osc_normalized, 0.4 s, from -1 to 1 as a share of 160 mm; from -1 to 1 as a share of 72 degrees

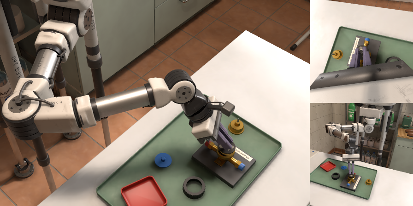R 779 44 95, 54 28 -79, 47 -89 0, 10. Camera 1067 -566 1010, -43 48 -76, 74 67 1

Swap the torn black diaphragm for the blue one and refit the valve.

[-0.127, -0.359, 0.178, -0.003, 0.002, -0.084, 0.88]
